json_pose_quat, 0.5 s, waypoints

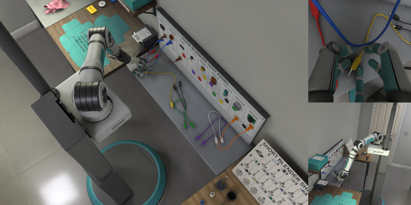R 519 277 28, 45 -52 -73, -86 -46 -21, 43, tips 0 -30 147, 28 -10 146, 17 24 147, -17 24 146, -27 -10 146. Base. Camera -69 -649 1692, 25 38 -89, 75 -66 -7
{"arm": {"position": [0.519, 0.277, 0.028], "rotation": [0.099, 0.776, -0.512, 0.355], "gripper": 0.043, "thumb": [0.000, -0.030, 0.147], "index": [0.028, -0.010, 0.146], "middle": [0.017, 0.024, 0.147], "ring": [-0.017, 0.024, 0.146], "little": [-0.027, -0.010, 0.146]}, "base": [0.000, 0.000, 0.000]}

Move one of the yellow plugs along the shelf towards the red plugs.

{"arm": {"position": [0.518, 0.277, 0.030], "rotation": [0.101, 0.772, -0.515, 0.360], "gripper": 0.045, "index": [0.029, -0.010, 0.146], "middle": [0.018, 0.024, 0.146], "ring": [-0.022, 0.026, 0.148], "little": [-0.033, -0.008, 0.148]}}
